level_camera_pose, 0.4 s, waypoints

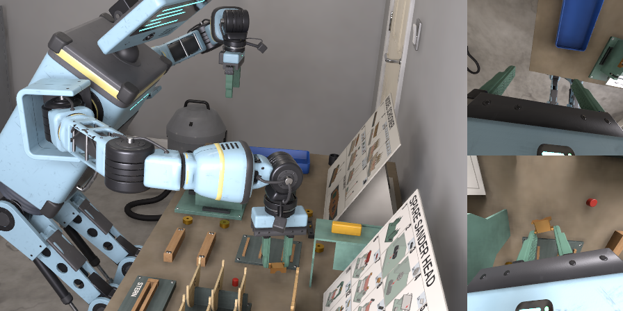R 123 716 1154, 0 100 -1, -99 0 -15, 33. L 21 541 1864, 0 100 0, -19 0 -98, 110. Base. Camera 752, 2 38 92, 100 -4 0
R531679538500600499401500485033 L505635716500600500481500402110 B500500500

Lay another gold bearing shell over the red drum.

R525667551500600499423499437030
